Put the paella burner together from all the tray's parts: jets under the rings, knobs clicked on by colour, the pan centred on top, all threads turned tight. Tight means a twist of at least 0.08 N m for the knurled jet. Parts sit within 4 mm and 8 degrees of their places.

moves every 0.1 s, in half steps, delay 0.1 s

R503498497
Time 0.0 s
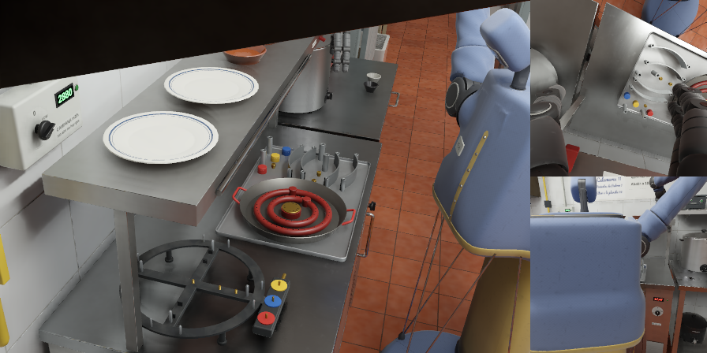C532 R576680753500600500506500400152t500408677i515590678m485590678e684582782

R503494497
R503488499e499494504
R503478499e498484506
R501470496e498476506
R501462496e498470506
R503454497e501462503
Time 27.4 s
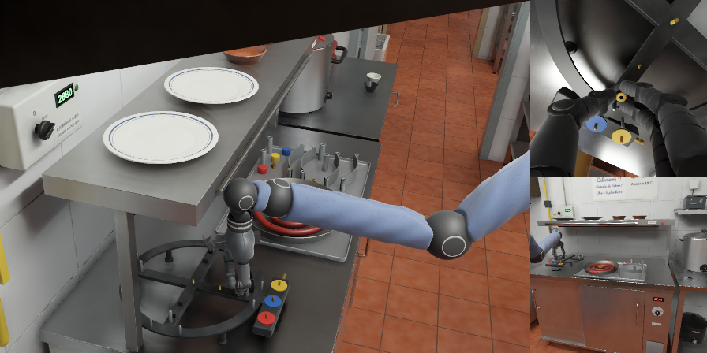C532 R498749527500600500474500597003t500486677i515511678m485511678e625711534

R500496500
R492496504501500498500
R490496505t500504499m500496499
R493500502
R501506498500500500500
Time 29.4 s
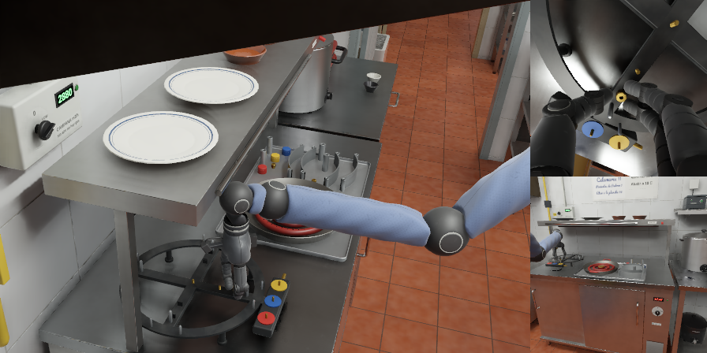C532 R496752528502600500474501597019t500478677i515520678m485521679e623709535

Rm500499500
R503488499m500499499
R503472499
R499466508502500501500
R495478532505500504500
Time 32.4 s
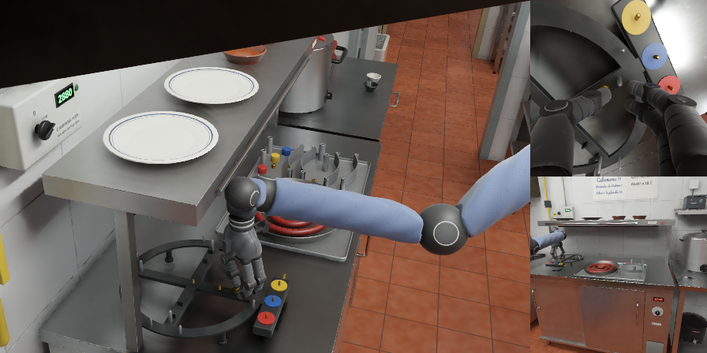C532 R499748524502600497563496422021t500477677i515522678m485521678e617699523

R504504499
R503510499500510500500
R496512494500550500500
R488510491500594500500
R484510492501616498500
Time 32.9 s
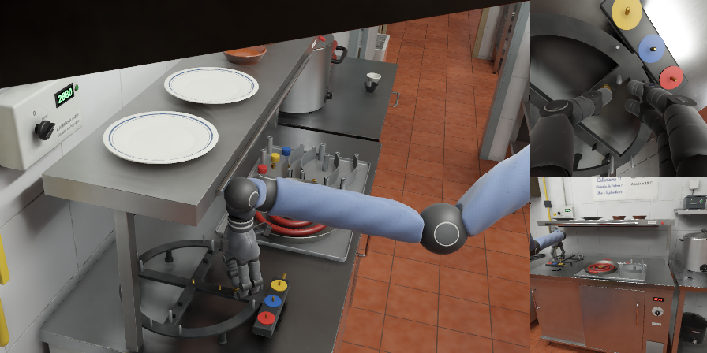C532 R498748524500600497532497405020t500479676i515522678m485521678e618702527

R482510496500622500500
R482510502499622502500t500498501
R485510507499624502500
R487510512499622502500t500497502
R490510516499624502500t500497502
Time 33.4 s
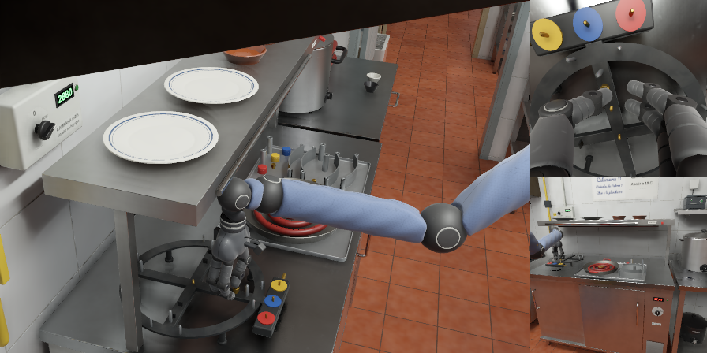C532 R492748525498600499430498429019t500479676i515522678m485521678e620706534

R494510517499622502500t500496502
R498510518499624502500
R501510520501622503500t500495502
R508510520501622503500
R513510517503622503500
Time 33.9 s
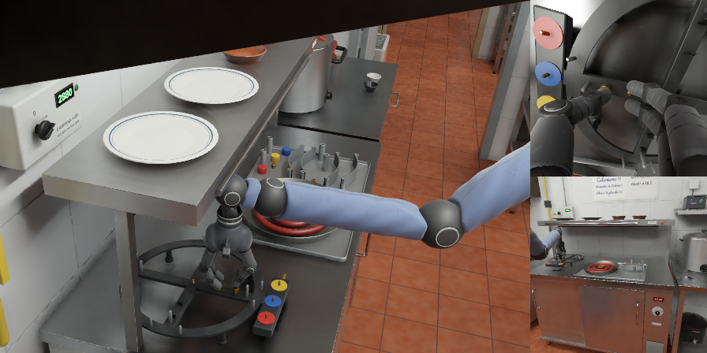C532 R491748531498600501405498531020t500478676i515522678m485521678e621708540

R516508514503622503500
R519508511503624503500
R523508508504624501500t500495502
R524508504504622501500
R525508501504624499500t500495503
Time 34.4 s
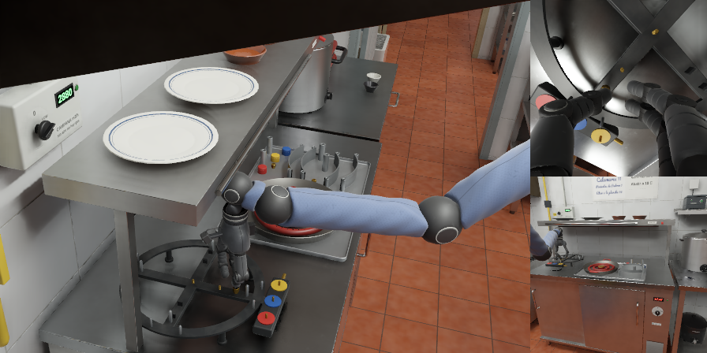C532 R495748534499600503484497599020t500479676i515522678m485521678e622708546

R525508496503624499500t500494503
R524508494503614499500
R515500493503574499500t500493503
R507494498503522497500t500492503
R497494503503458499500
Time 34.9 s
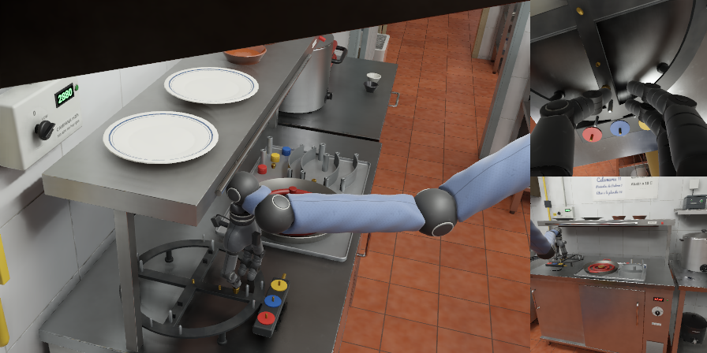C532 R499748533501600502557498582021t500478677i515522678m485521678e620706550

R487494506500406500500
R482496502500382500500
R481496499500378500500t500498500
R481498493499378502500t500500499
R483496489497380501500t500504498
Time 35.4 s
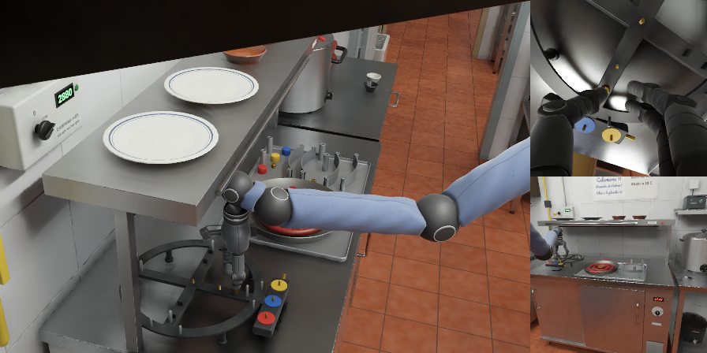C532 R494748534499600503462497592026t500472678i515522678m485521678e622708546

R486496486497380501500t500505498
R487496483499384502500
R494496483499394502500
R498496482497408501500
R501496481497410501500
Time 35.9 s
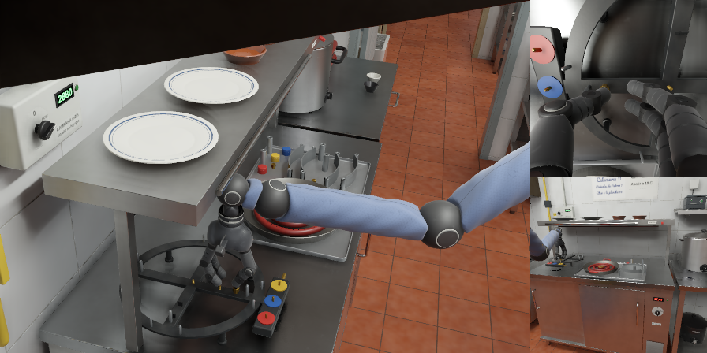C532 R491748530497600501401497516022t500477677i515522678m485521678e622708539

R503496480498398499500
R508496479500386500500
R513498477498380499500
R518498481498380499500
R521496484498380499500
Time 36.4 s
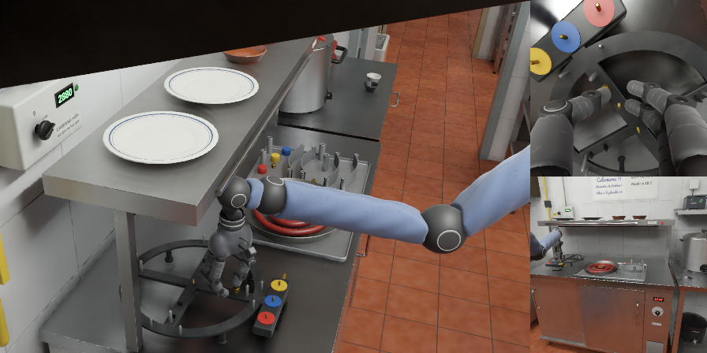C532 R493748525498600498435497424022t500477677i515522678m485521678e621707533

R523494489498380499500
R524494494498380499500
R524496498498380499500
R525498503500380500500
R519496505501396498500
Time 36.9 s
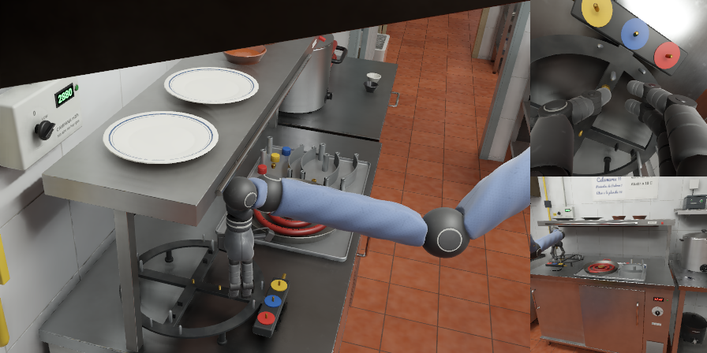C532 R498748524500600497539497408022t500477677i515522678m485521678e620704525

R512494502501438498500
hold
hold
hold
hold
R503504499
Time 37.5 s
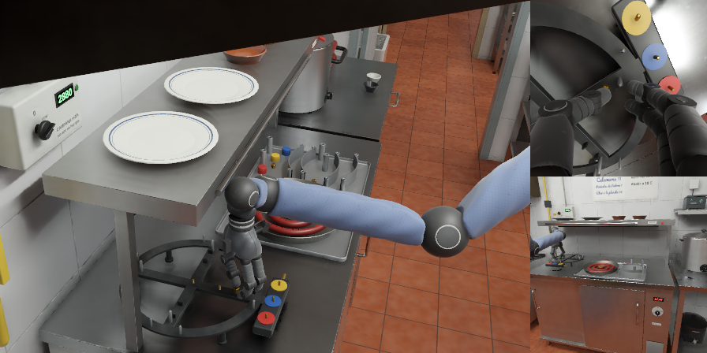C532 R500748525502600497562497422022t500477677i515522678m485521678e618701524

R501512498500508500500
R496512494500548500500
R489510490500594500500
R484510492500616500500
R482510496500622500500t500498502
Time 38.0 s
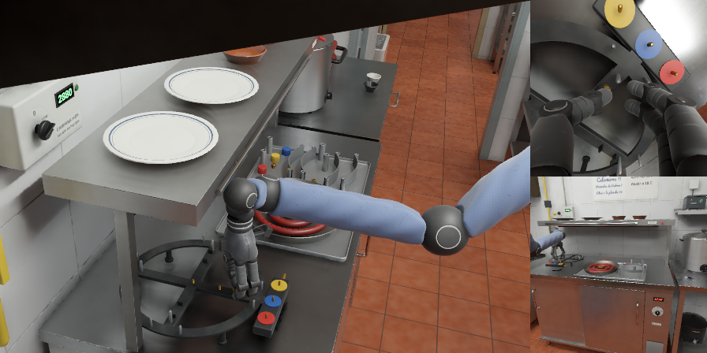C532 R497748524500600497523497403020t500479675i515522678m485521678e620704529

R482510502500624500500
R483508506499622502500t500496502
R485510512499622502500t500496502
R488510515499624502500t500495502
R494510517499624502500t500495503
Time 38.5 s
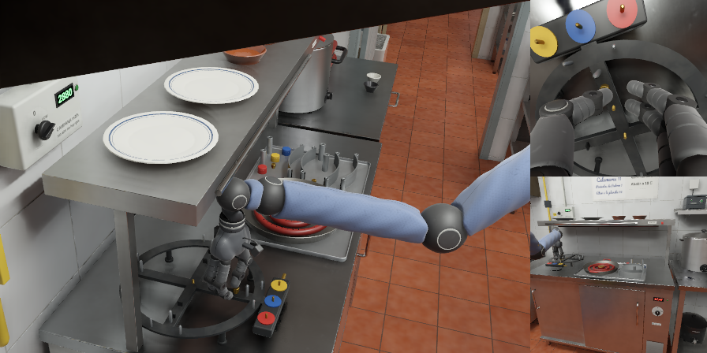C532 R492748526498600498423498436019t500479676i515522678m485521678e621707536

R499510519501624503500
R503510520501622503500
R508510520501624503500t500495502
R513510517503624503500t500495502
R519510513504622501500
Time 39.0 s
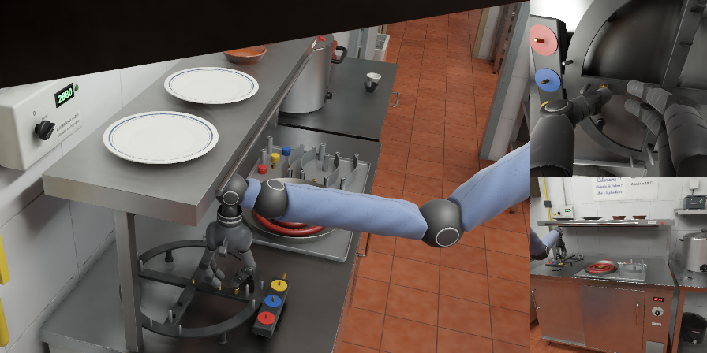C532 R491748532498600501409498541020t500478677i515522678m485521678e621708542

R522510510504622501500t500495502
R523510508504622501500
R525510503504622501500t500494502
R524510498504622501500
R525510494504624499500
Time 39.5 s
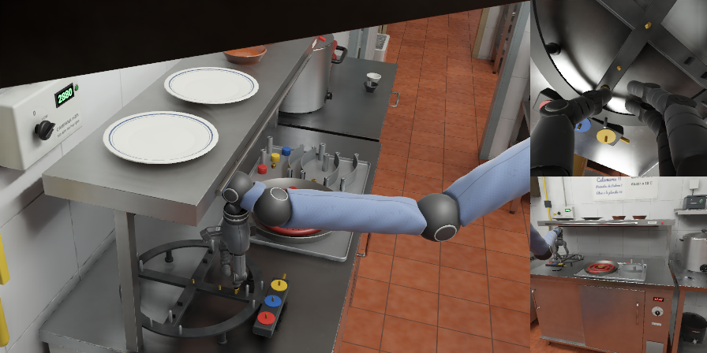C532 R496748534500600502495497600020t500479676i515522678m485521678e620707548

R522508491503616499500t500493502
R515502493503574499500
R507494498503520499500t500492503
R497492503503458499500
R488494504501408498500
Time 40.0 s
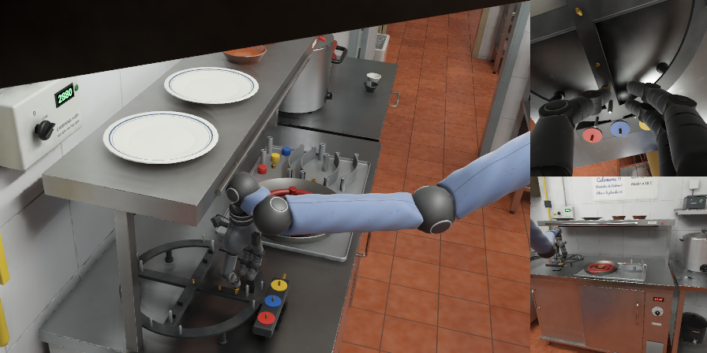C532 R499748534501600503553497585024t500475678i515522678m485521678e619705551

R485496501500384500500
R482498498499380502500t500499500
R481498495499378502500t500503499
R483496489497380501500t500505498
R486496486497380501500t500505498
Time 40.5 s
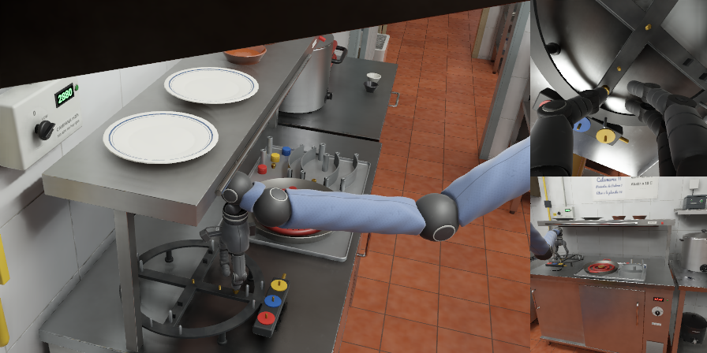C532 R493748534499600503451497587026t500473678i515522678m485521678e621708545

R489496483499380502500t500506498
R493496478499380502500t500503499
R498496476497380501500t500501500
R501496475497378501500
R506496477497380501500
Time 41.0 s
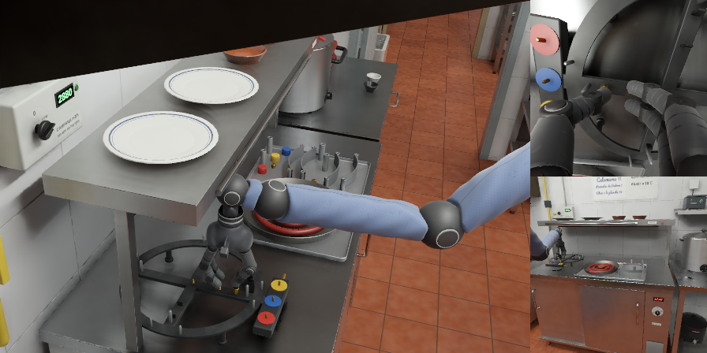C532 R491748529497600500400497496021t500478677i515522678m485521678e622708538

R512496479498380499500
R516498480500380500500
R519498483500380500500
R524496487498380499500
R524494494498382499500
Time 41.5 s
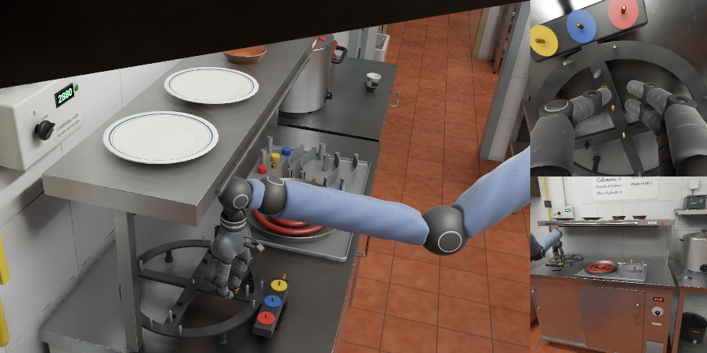C532 R494748524498600497460497409021t500478677i515522678m485521678e622707531

R524494498498380499500e477470481
R523496500499380497500e473464481
R521496506501388498500e473466488
R516496504501428498500
hold
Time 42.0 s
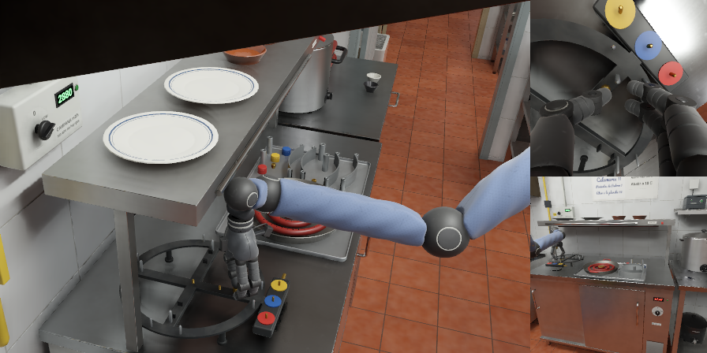C532 R499748524501600497559497419021t500478677i515522678m485521678e619702524

hold
hold
R503496499500500500500
hold
R503504499
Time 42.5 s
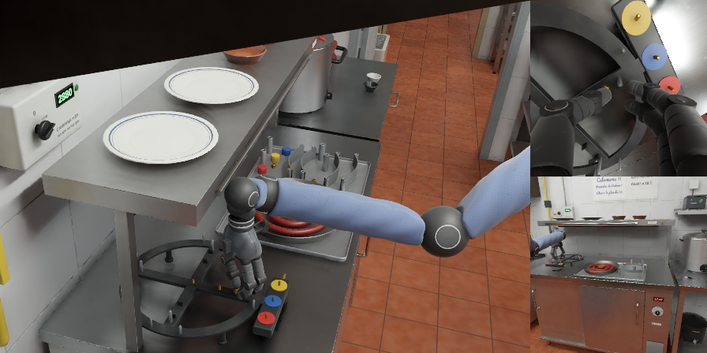C532 R500748524502600497562496422021t500478677i515522678m485521678e618701524

R501510498500508500500
R496510494500550500500t500499500
R488510491500594500500
R484510492500618500500t500497501
R482508498500622500500
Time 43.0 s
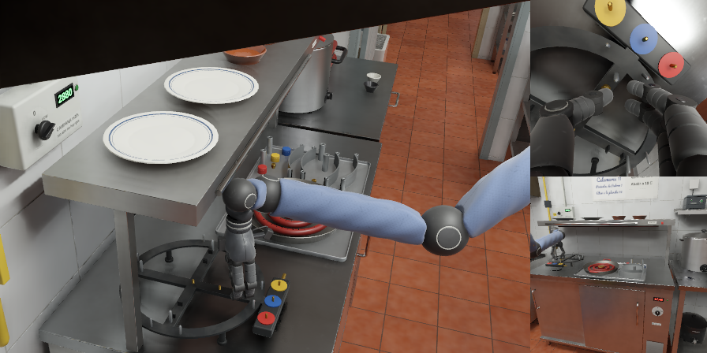C532 R496748523500600497511497401019t500480675i515522678m485521678e620704529

R482508502500622500500t500496502
R483508506499622502500t500495502
R485508512501622503500t500494503
R487508517501622503500
R493508519499624502500t500494503
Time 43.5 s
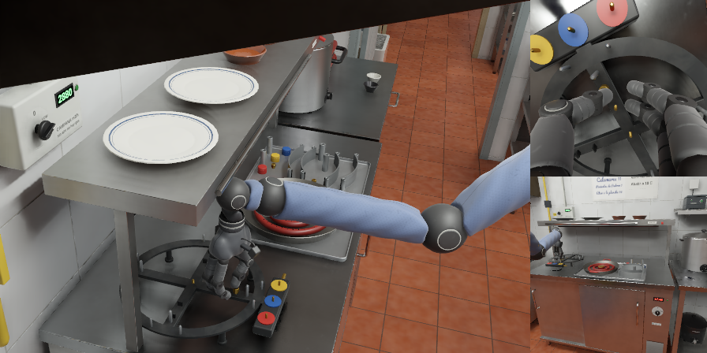C532 R491748526498600499416497445019t500479676i515522678m485521678e621707536

R499508521499624502500t500494503
R503510520502622501500t500494503
R510510521504622501500t500493503
R515510518504622501500
R518510515501622503500
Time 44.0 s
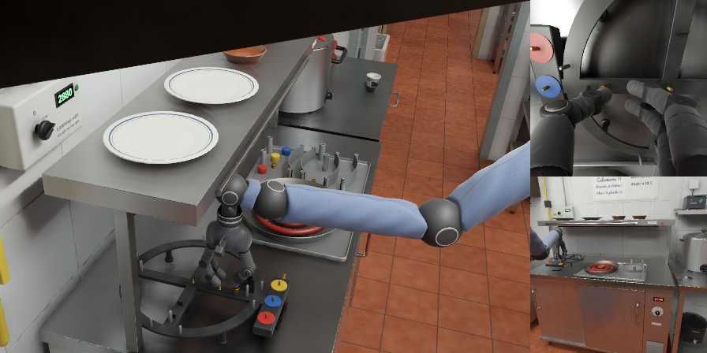C532 R491748532498600501414497551020t500479676i515522678m485521678e621708542

R521510512504622501500
R524510509504622501500t500493502
R525510503504624501500
R526510499504624499500
R525508494503622499500t500492503
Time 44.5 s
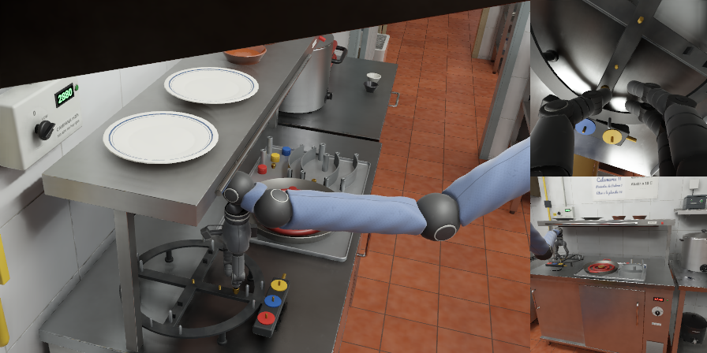C532 R497748535500600503507497600020t500479676i515522678m485521678e620707548

R523508489503616499500
R515500493503574499500t500492503
R507494498503522497500
R495492502503456499500t500492502
R486494503500406500500
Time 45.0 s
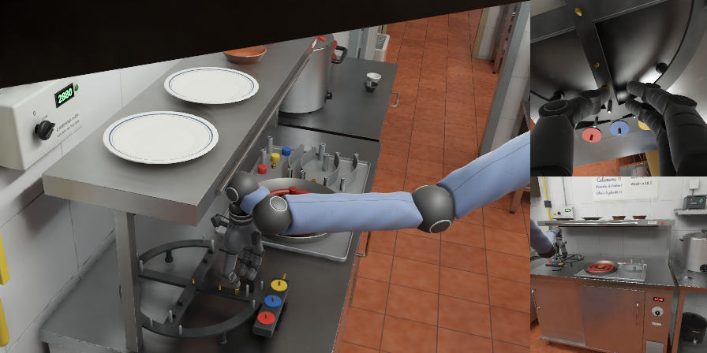C532 R498748534501600503545497589026t500473678i515522678m485521678e619705551

R485496501500384500500t500498500
R484496498499380502500t500504499
R482496496499382502500t500506498
R483496489499378502500t500506498
R484496486499380502500
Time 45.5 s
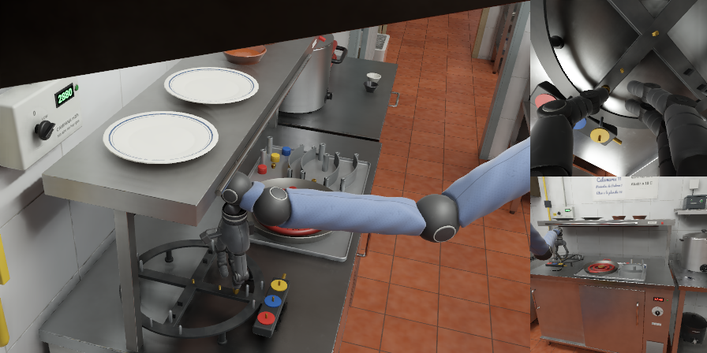C532 R493748533498600503442496582023t500476677i515522678m485521678e621708545

R487498483497380501500
R493496478497380501500
R497496478497380501500
R503496475497380501500
R506496477500380500500
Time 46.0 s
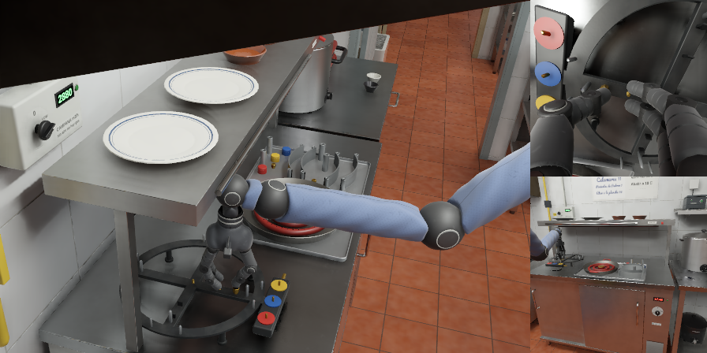C532 R490748528497600499401496485022t500477676i515522678m485521678e622708538

R512496479500380500500
R516498480498380499500
R521498484498380499500
R522496487498380499500
R524494494498380499500
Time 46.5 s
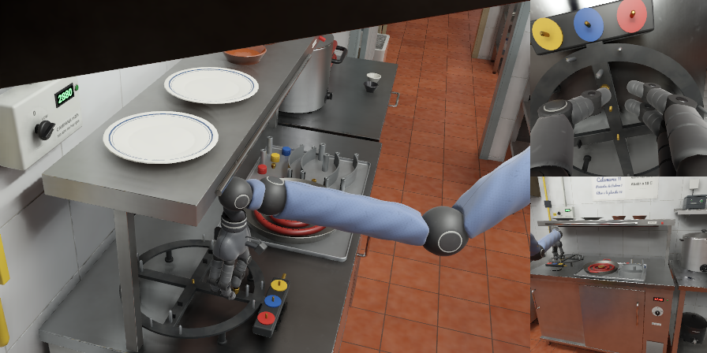C532 R494748524498600497459497409022t500477676i515522678m485521678e622707532

R524494498498380499500
R525496501498380499500
R521496506501388498500
R514496503501428498500e475470497
hold
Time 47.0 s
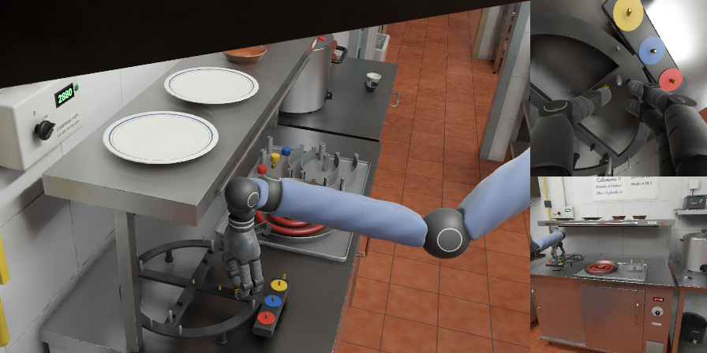C532 R499748524501600497561497421022t500477676i515522678m485521678e619703524

hold
hold
hold
hold
R504506499
R503514499500508500500
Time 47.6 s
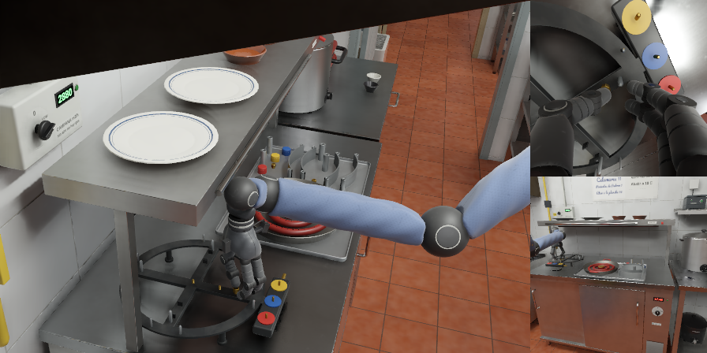C532 R499748524502600497562497422021t500477676i515522678m485521678e618702525

R498512495500548500500
R491510490500594500500t500499501
R484510492500618500500
R482510496500622500500
R483510500500622500500t500499502
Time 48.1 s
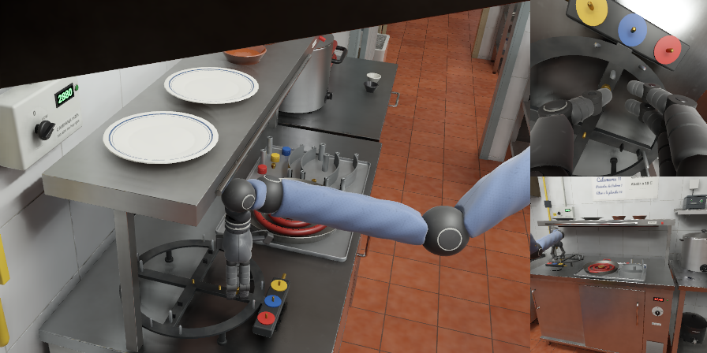C532 R495749524499600498489498401020t500479675i515522678m485521678e621706531

R483510505499622502500t500498502
R486510510499624502500
R488510515499624502500
R492510516499624502500t500497502
R498510518499622504500
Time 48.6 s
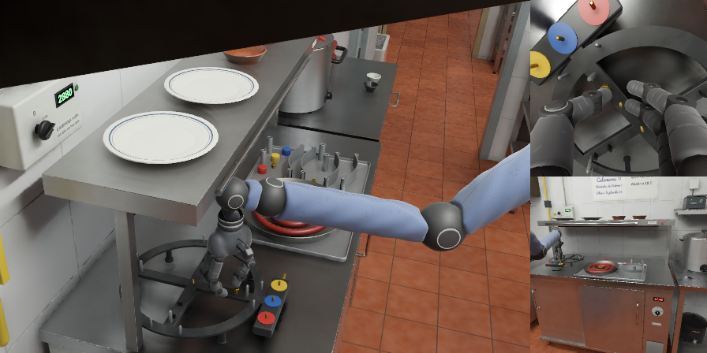C532 R491748527498600499406498466021t500478676i515522678m485521678e621707537

R503510520501622504500
R508512520501624503500
R513512517501624503500
R516510514504624501500
R519510511504622501500
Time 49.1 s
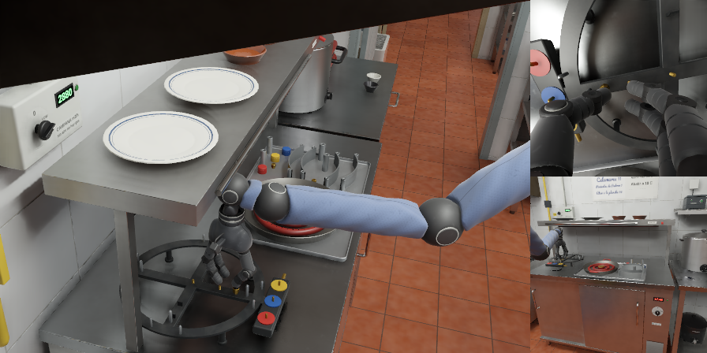C532 R492748533498600502427498569020t500478677i515522678m485521678e621708543

R521510508504622501500
R522510504504622501500
R523510500504624501500t500497501
R525510496504624499500t500496501
R524508492505614498500
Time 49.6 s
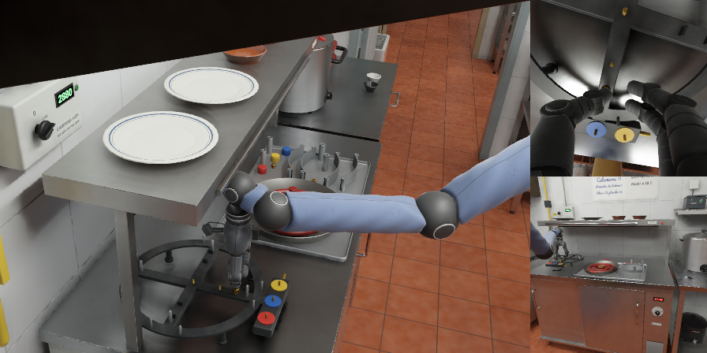C532 R497749534500600502518498598019t500479676i515522678m485521678e620707548

R517500495505574498500t500495502
R507492498503520499500t500494502
R497492503501456498500t500495502
R488494504500408500500
R482496502500384500500t500499500
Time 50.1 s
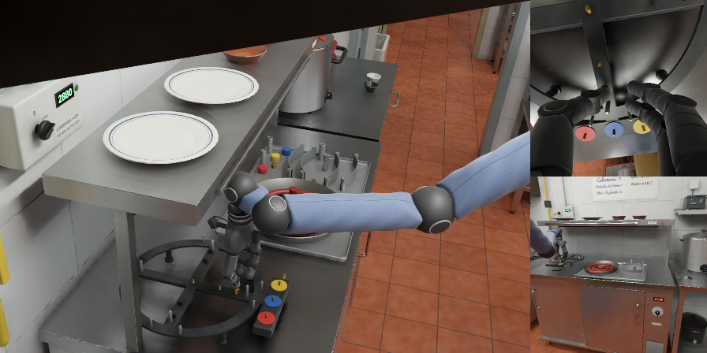C532 R498748534501600503527497596024t500475678i515522678m485521678e619706550

R482496498499380502500t500501500
R482496496499380502500t500502499
R483496489499378502500t500503499
R484496486497378501500
R488496481497378501500
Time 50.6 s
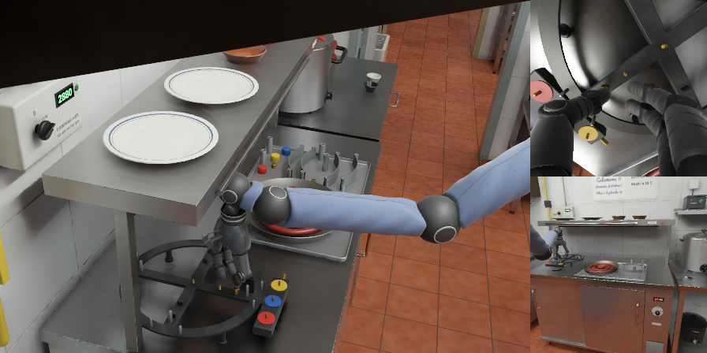C532 R492748533498600503426497567022t500477677i515522678m485521678e621708544

R493498478497380501500
R497496478497380501500
R503496475497380501500
R506496477497380501500
R512496479497380501500
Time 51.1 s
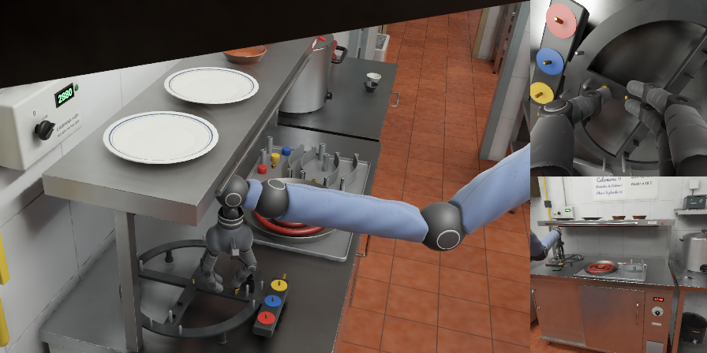C532 R491748527497600499407497464022t500477677i515522678m485521678e622708537

R516496480497378501500
R519498483500380500500
R522498487500380500500
R524496494498382499500
R524494498498382499500
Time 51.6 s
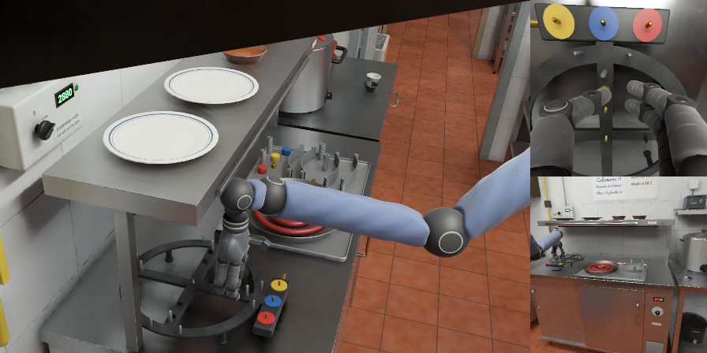C532 R496748524499600496491496400021t500477677i515522678m485521678e622707530

R525494501501380498500
R523496506501388498500
R515496505501428498500
R506496500501474498500
hold
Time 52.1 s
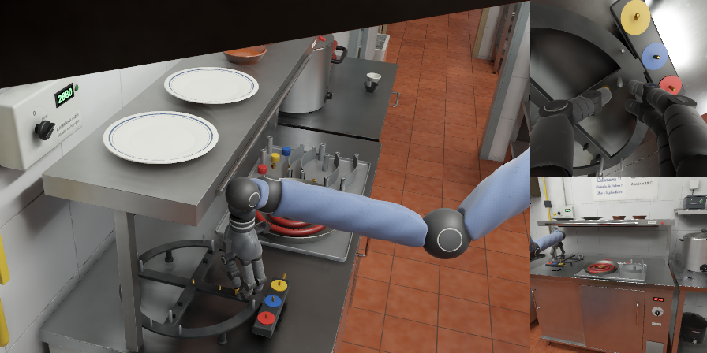C532 R500748525502600497562497422021t500477677i515522678m485521678e620703525

hold
R503504499
R501512496500508500500
R495512492500550500500
R487510489500594500500
